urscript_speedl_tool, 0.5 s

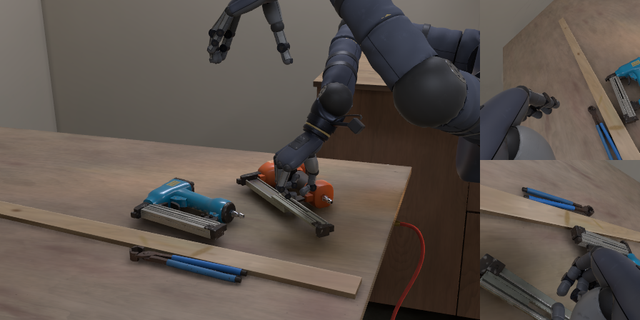R 104 590 1333, 0 100 0, -89 0 -46, 3, tips 18 32 106, 18 56 108, 6 44 74, -10 40 66, -21 39 60. L 16 243 1139, 0 100 0, 94 0 -33, 96, tips 15 12 123, 21 -106 124, 4 -106 125, -13 -107 122, -28 -104 102. Camera 655, -1 35 94, 100 3 0

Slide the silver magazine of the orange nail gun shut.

speedl(in_tool([0.149, 0.004, 0.007, 0.00, 0.00, 0.01]), a=5) # right
rq_move(255) # right
set_thumb([0.000, 0.012, 0.000]) # right
set_index([0.002, -0.006, -0.001]) # right
set_middle([0.000, 0.000, 0.000]) # right
set_ring([0.000, 0.000, 0.000]) # right
set_little([0.000, 0.000, 0.000]) # right
speedl(in_tool([0.000, 0.000, -0.001, 0.00, 0.00, 0.00]), a=5) # left
rq_move(0) # left
set_thumb([0.000, 0.000, 0.000]) # left
set_index([0.000, 0.000, 0.000]) # left
set_middle([0.000, 0.000, 0.000]) # left
set_ring([0.000, 0.000, 0.000]) # left
set_little([0.000, 0.000, 0.000]) # left
